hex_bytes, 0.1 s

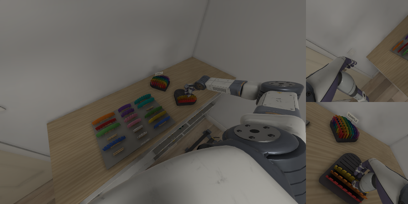R 291 623 592, 2 100 -7, -17 8 98, 15, tips 15 36 125, 21 66 125, 4 66 125, -10 41 67, -21 38 63. L -596 199 -29, 0 100 0, 44 0 -90, 96, tips 15 12 123, 21 -106 124, 4 -106 125, -13 -107 122, -28 -104 102. Base. Head -26 50. Camera 688, 0 77 64, 100 0 0

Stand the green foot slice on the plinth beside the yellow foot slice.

8607DC7A57FE80A7D4D75800800800800800800800800800800800800800800800800800800800800800000800800800800800800800800800800800800800800800800800800800800
